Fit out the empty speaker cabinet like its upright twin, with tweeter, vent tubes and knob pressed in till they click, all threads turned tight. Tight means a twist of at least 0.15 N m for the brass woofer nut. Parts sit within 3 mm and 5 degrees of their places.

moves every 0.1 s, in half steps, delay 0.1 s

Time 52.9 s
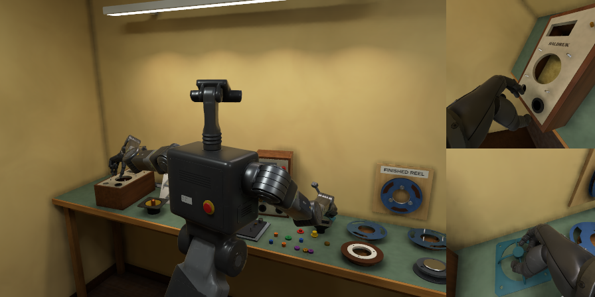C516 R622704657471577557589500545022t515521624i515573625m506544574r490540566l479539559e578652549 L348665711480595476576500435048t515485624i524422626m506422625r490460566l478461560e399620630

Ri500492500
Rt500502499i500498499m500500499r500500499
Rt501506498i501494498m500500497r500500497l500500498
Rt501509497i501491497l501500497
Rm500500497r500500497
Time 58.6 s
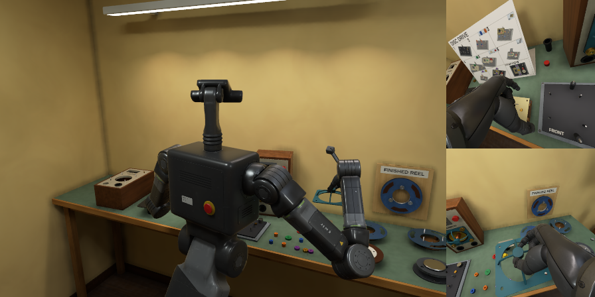C516 R607636569463577552582500558012t514528624i515566625m507545563r490543556l478542551e595656477 L492675648512599490513488402058t515503624i516404625m506457574r490460566l479461560e424667610

R501500492 L609502472502516490500e580516509
L607502472502514490500e580516504
L609504472502514490500t500499500e578512502
L608504474502514490500
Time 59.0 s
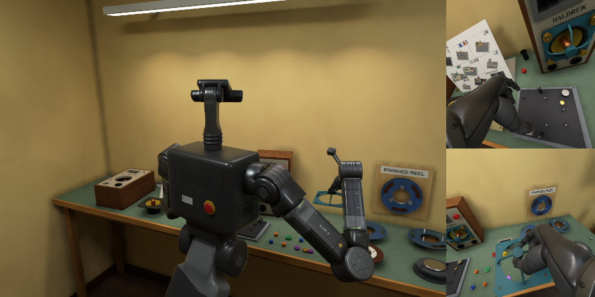C516 R607636567462577552581500558013t515528624i515566625m507545563r490543556l478542551e593656474 L516675642518598490502489401056t515502624i516405625m506457574r490460566l479461560e441670613

L607504476502514490500i500501500
L605504477502514488500
L608506479502514488500
L608508480502514490500
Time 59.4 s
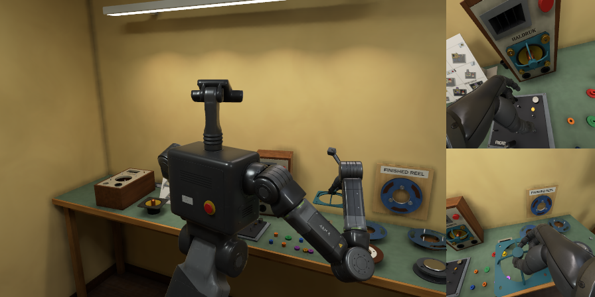C516 R607636567462577552581500558013t515528624i515566625m507545563r490543556l478542551e594656474 L539676636524597489491491401055t515501624i516406625m506457574r490460566l479461560e457671612

L607508482502514490500t500499500i500501500e560484510
L608508485502516488500e551466534
L606510490502514488500e549456542
L605512494502514490500i499501500e556462523
